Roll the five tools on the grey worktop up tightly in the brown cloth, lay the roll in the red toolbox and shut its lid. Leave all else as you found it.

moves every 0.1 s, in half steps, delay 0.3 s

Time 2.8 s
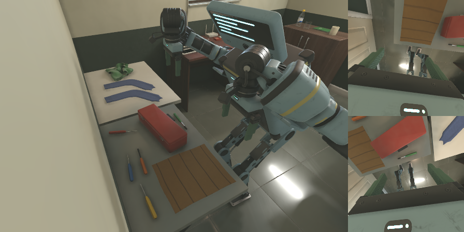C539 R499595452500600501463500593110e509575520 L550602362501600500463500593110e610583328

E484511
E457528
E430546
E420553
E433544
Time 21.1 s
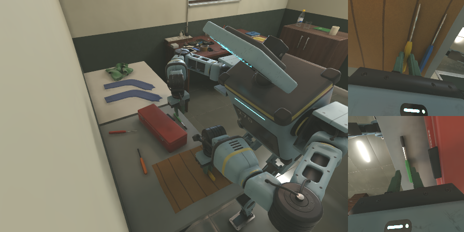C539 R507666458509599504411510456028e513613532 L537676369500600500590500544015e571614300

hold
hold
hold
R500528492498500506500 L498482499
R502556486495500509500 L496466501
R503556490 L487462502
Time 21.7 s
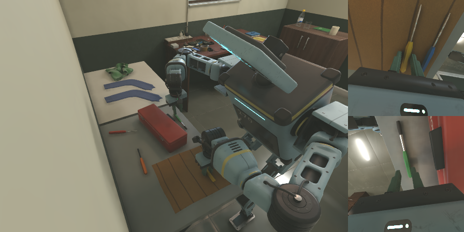C539 R505667462509599505411510456028e516614535 L536678369500600500590500544025e571615300

R501538496 L472468502502500501500
R500522500499500502500 L443472504508502509500
R500510500499500502481 L414478509512506516500e488494513
L399486511514506516500e482502520
R502504501 L393494511514506516500e479512523
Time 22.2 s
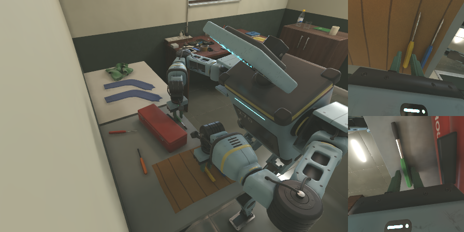C539 R505678460505600503411506455028e515616534 L533671370500600500590500544025e570611301

L393500511513504518500e476518526
L392500513513504518503e475518530
R501504502501500498494 L392500513513506518500e471518535
L393500511512506518500
L393500511512504516500
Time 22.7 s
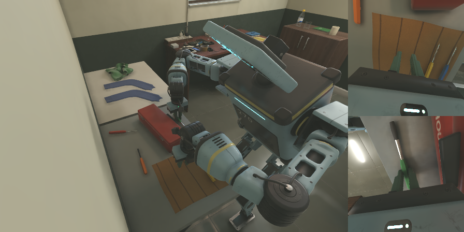C539 R505679460504600502411505456015e516616534 L507667373486598513591508540025e565613307

L395498512514504516500
L407500511512504516500
L427500508509504513500
L457500504504502509500
hold
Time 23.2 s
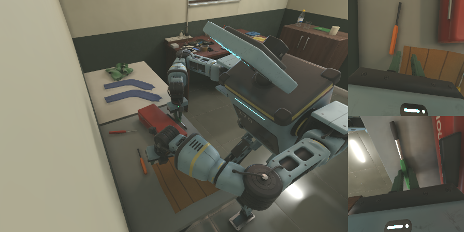C539 R505679460504600502411505455015e516617534 L477667376473592527591516537028e557618319

hold
L500500500
hold
hold
L499500502
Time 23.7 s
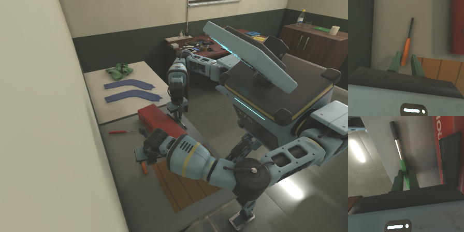C539 R505679460504600502411505455015e516617534 L467667377467589531591521536028e554621325

L497500503
hold
hold
hold
R500476500e499486502 L492528506502500494500
R500446500 L482552512505502489500
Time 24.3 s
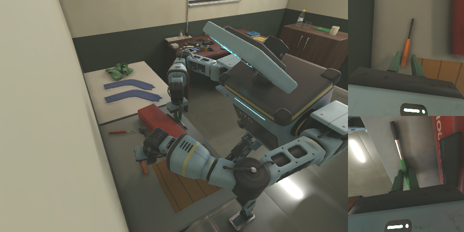C539 R505679460504600502411505455015e516617534 L467667378467589531591521536028e554620325

R499420496 L483550516
R504408487 L488536511501500498500
R511416468 L494520507
R516436451500500500500 L498510501500500500481
R524458430499500502500e444474434 L498504501e499502504
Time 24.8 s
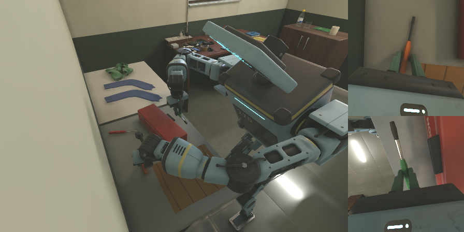C539 R505666459505600502411505456015e515613534 L464676380472590533592515536028e551624332

R532476416 L498506499e500496500
R537490409499500502500
R537498407498500501500
R538502405498500501500 L500504500500500500494
R536500404e460484387
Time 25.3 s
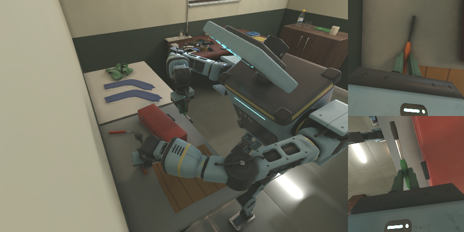C539 R512652442503600502411504456015e503607519 L463677381472590533592516536015e551625335

R538500405498500501500e472482386
R537500407e482486387
R537500407498500501500e490488389
R537502407498500501500
R537512409498500501500
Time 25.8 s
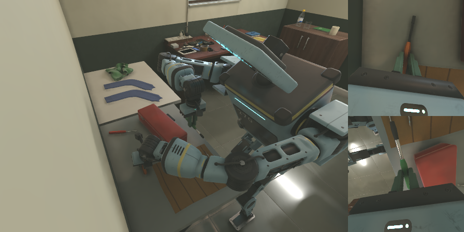C539 R522652416502600501410502456015e490603488 L463677381472590533592516536015e551625334

R534524416498500501500
R525540434
R518554453
R510568472e504530470
R504576485
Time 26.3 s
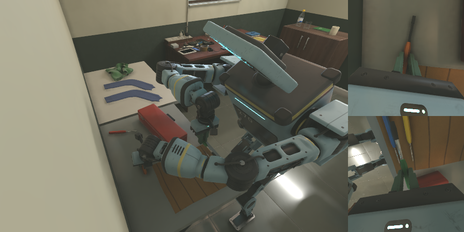C539 R532656391500600501410501456015e490602458 L463677381472590533592516536015e551625334

R502570494
R502556499
R500534500
R499518502499500502510
R498506501499500502509
